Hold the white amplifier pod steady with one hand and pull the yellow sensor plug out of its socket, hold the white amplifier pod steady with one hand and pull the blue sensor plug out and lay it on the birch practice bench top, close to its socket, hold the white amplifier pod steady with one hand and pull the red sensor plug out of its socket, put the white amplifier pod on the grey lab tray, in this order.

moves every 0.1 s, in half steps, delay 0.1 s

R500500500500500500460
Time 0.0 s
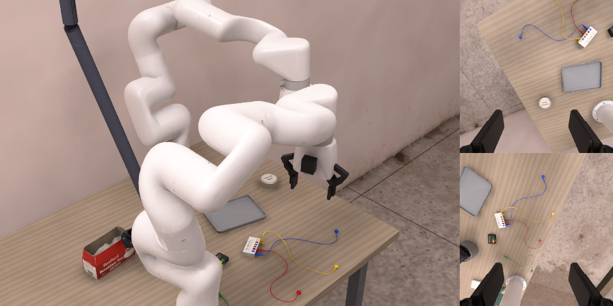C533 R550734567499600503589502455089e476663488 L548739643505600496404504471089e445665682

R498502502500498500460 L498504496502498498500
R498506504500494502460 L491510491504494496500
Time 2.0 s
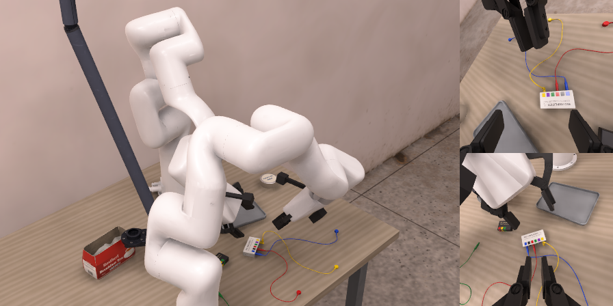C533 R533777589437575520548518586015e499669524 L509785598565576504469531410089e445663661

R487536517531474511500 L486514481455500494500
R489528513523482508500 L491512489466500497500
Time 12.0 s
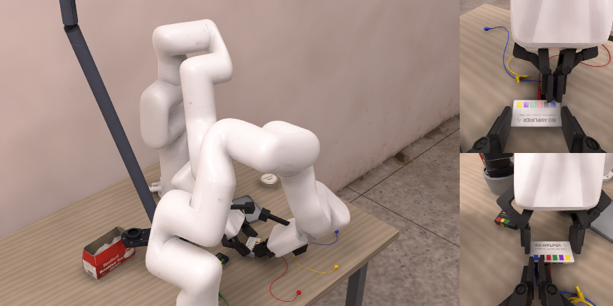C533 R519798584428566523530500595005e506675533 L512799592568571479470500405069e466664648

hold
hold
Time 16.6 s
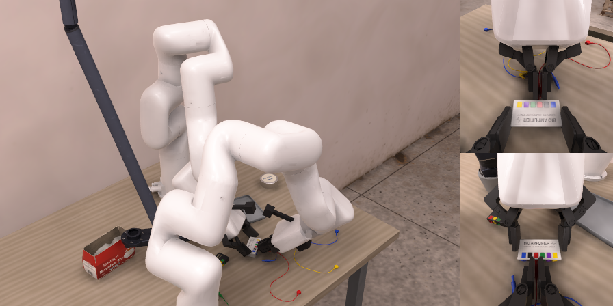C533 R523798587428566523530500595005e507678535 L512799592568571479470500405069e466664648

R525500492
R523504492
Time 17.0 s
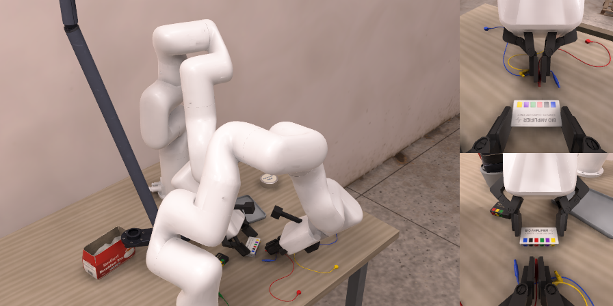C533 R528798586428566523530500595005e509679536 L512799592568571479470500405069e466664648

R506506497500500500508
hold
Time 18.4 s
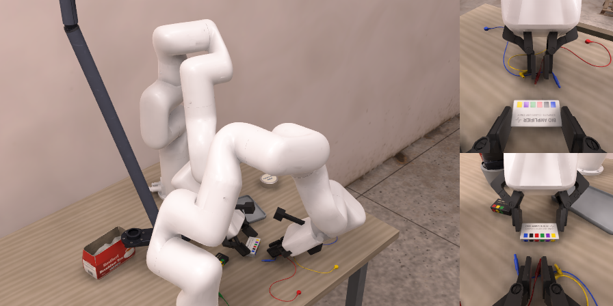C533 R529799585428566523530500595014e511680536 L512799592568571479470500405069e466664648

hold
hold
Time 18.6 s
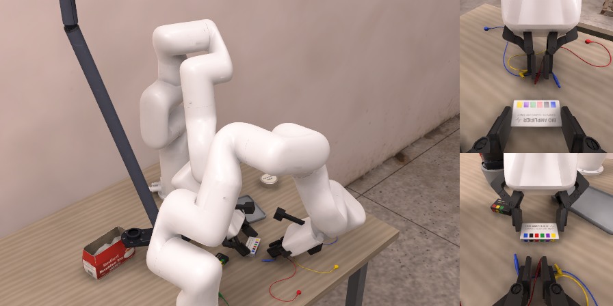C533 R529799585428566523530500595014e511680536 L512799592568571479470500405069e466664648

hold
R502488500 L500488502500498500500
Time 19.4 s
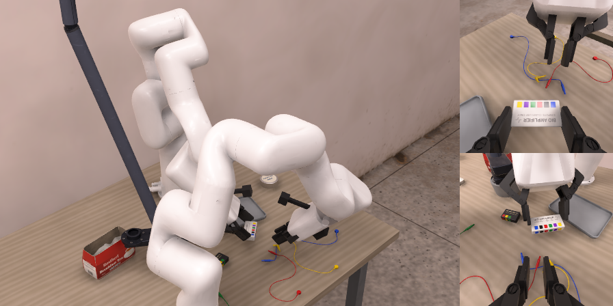C533 R534783584431569522530500595024e506674529 L510787598571570492490500401069e447663658

R522458494497500494540 L483492556500458500500
R506484497498498498540 L481498558502458500500
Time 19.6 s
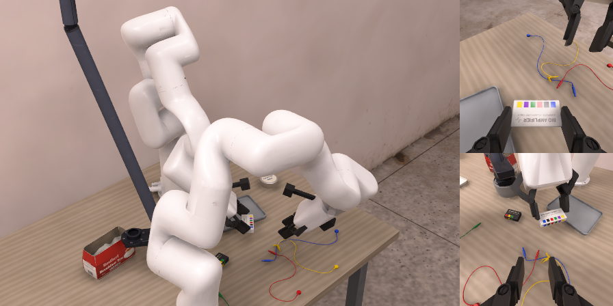C533 R538776583433571521530500595045e504671525 L508786605570571505508499400069e440664663

R504494500500500500540 L481498558502458500500
R502500500500500500535 L481500558502458500500
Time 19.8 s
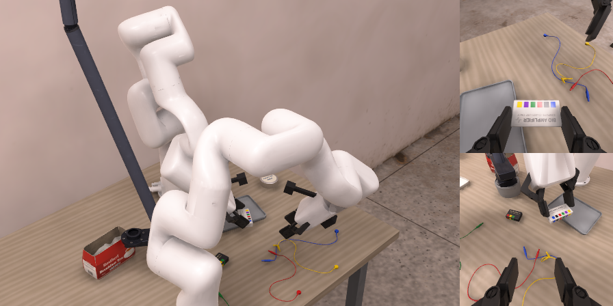C533 R538775583434572521530500595063e504671524 L506786611569571516523500403069e438664665

R500500500 L481500556500458500500
L481504556500458500500
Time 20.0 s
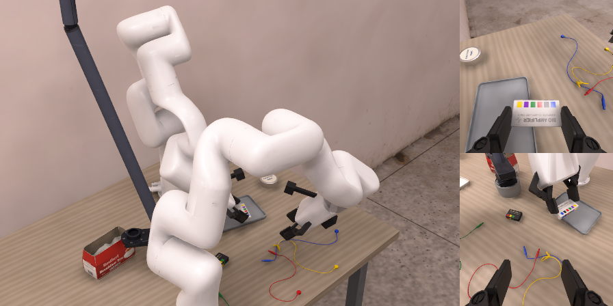C533 R538775583434572521530500595081e504671524 L504786616566571525536499407069e437664666

L481510556502458500500
L483522552502460500500
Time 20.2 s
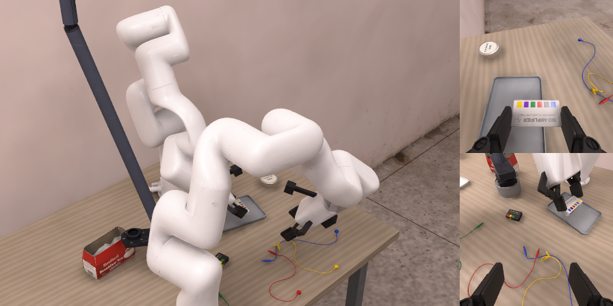C533 R538775583434572521530500595089e503671524 L503786621563571532546499411069e437664667

L484530546502462500500
L487532533500470500500
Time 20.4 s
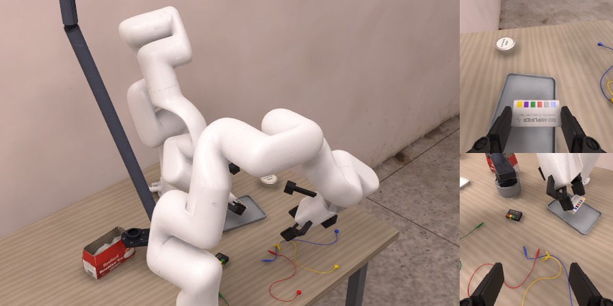C533 R538775583434572521530500595089e503671524 L501790627556571543561500421069e442663662

L492526519500482500500
L497516508500492500500
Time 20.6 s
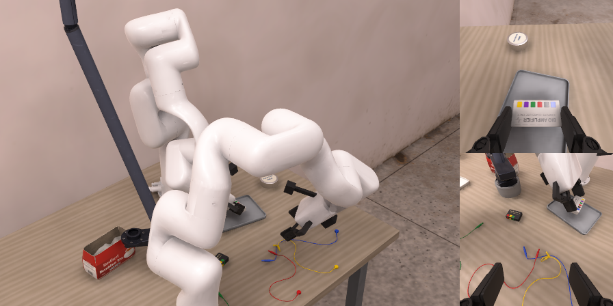C533 R538775583434572521530500595089e503671524 L500792629553571546566500425069e444663660

hold
hold
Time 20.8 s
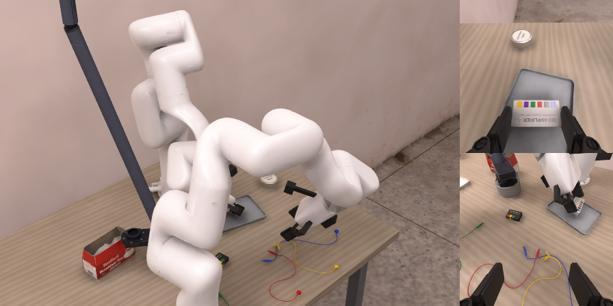C533 R538775583434572521530500595089e503671524 L500793630552571548568500426069e447663657

hold
L500506500
L500512500
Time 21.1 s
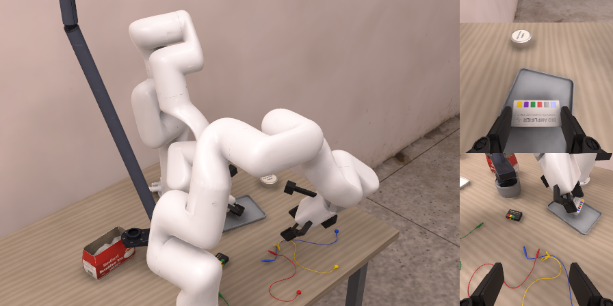C533 R538775583434572521530500595089e504671524 L500794630552571548567500426069e448663657

L500518500
L500518498
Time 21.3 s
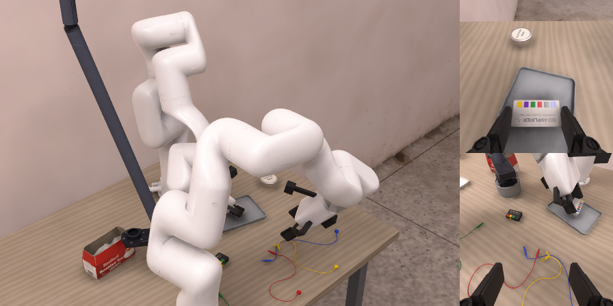C533 R538775583434572521530500595089e503671524 L500795630552571548568500426069e451663655

L500518500
L500514500
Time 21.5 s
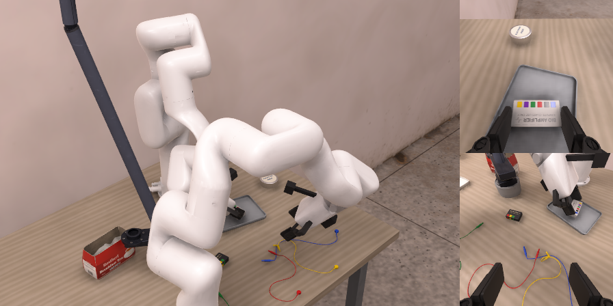C533 R538775583434572521530500595089e503671524 L500797630552570548567500426069e454663653

hold
L500502500
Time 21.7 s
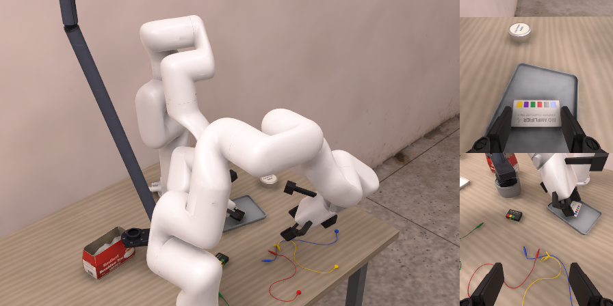C533 R538775583434572521530500595089e503671524 L500798630552570548567500426069e456663652

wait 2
L500500500500500500512
hold
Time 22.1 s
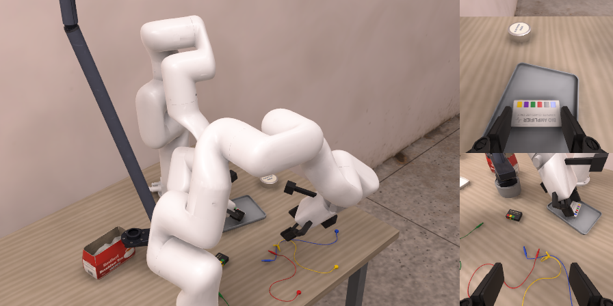C533 R538775583434572521530500595089e504671524 L500798630552571548567500426069e456663652

hold
hold
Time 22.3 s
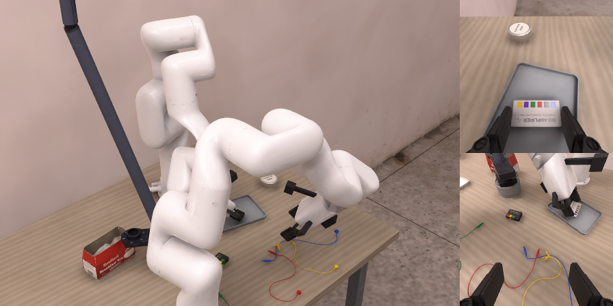C533 R538775583434572521530500595089e503671524 L500798630552571548567500426074e456663652

hold
hold
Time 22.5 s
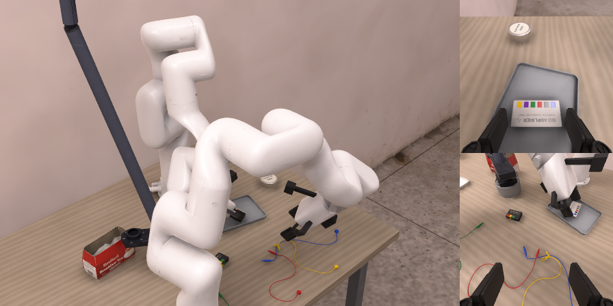C533 R538775583434572521530500595089e503671524 L500798630552571548567500426081e456663652

L500494500
L498480500
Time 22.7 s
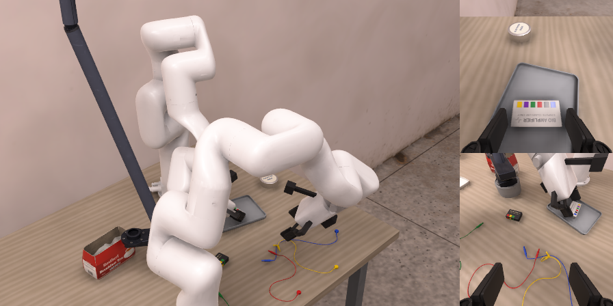C533 R538775583434572521530500595089e503671524 L500798630552571548567500426081e456663652

L496458496
L491436491
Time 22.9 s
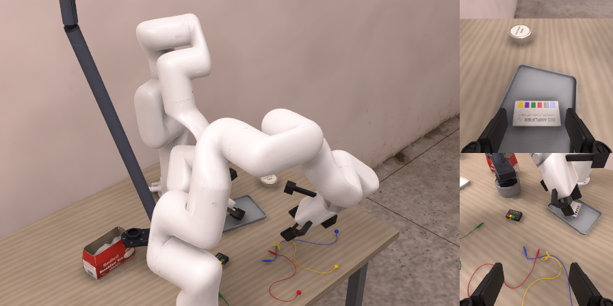C533 R538775583434572521530500595089e504671524 L499796630553570548567500426081e453663653

L484422481498498504508
L474416474495498507500e424522597
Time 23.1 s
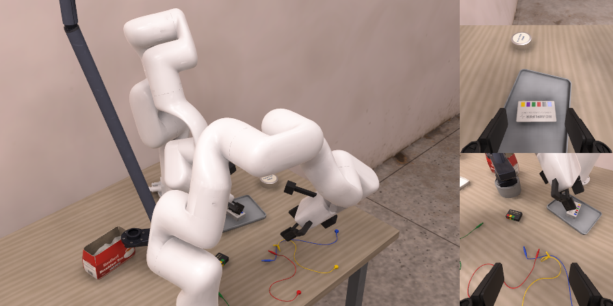C533 R538775583434572521530500595089e504671524 L498787628552571547567500426081e438664665

L472426474495498507500
L478446480497500506500
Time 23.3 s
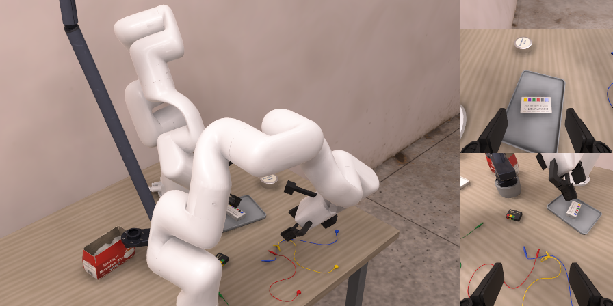C533 R538775583434572521530500595089e504671524 L496780626551573545567499426083e434665670

L487470489
hold
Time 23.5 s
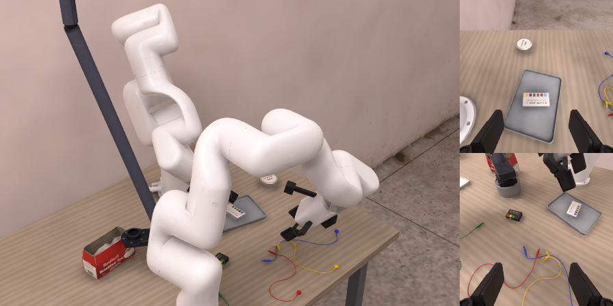C533 R538775583434572521530500595089e504671524 L494776624550574544567500426089e431668677

hold
hold
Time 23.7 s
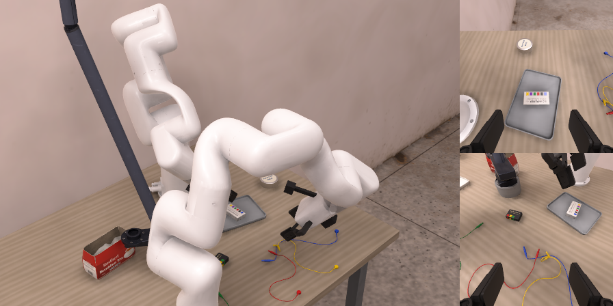C533 R538775583434572521530500595089e504671524 L493775624549574545567500426089e431668678

hold
hold
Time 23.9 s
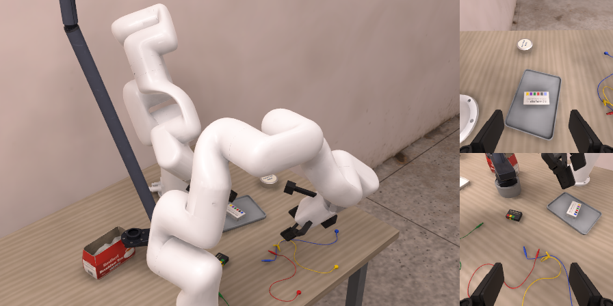C533 R538775583434572521530500595089e503671524 L493775624549574545567500426089e431668678

hold
hold
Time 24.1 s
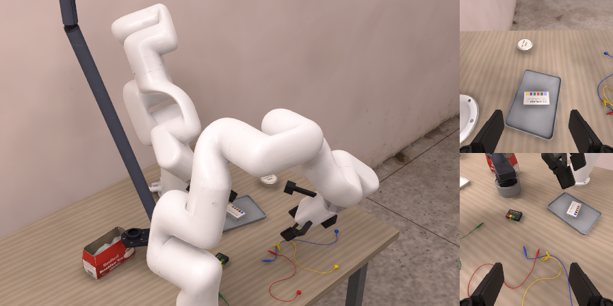C533 R538775583434572521530500595089e503671524 L493775624549574545567500426089e431668678

hold
hold
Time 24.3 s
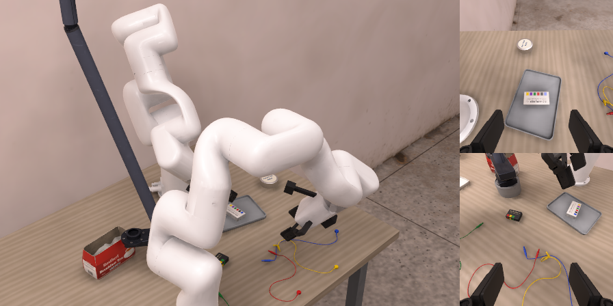C533 R538775583434572521530500595089e503671524 L493775624549574545567500426089e431668678

hold
hold
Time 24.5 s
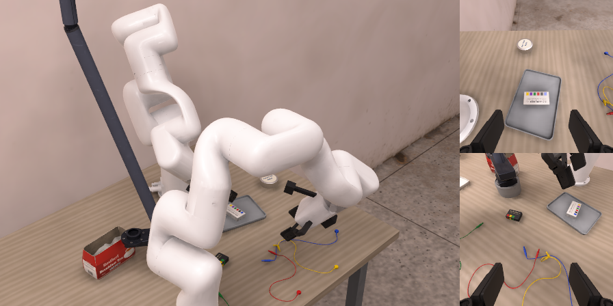C533 R538775583434572521530500595089e503671524 L493775624549574545567500426089e431668678

done
